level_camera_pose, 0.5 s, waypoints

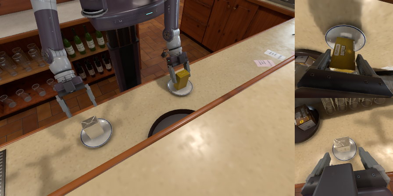R -272 475 316, 34 73 -59, -87 0 -50, 92. L 167 536 548, 28 82 -49, 87 0 50, 80. Camera 606, -2 79 61, 100 2 0
R432619329534573441413500450092 L542634387528582451587500550080

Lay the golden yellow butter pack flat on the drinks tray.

L542635386528582451587500550040
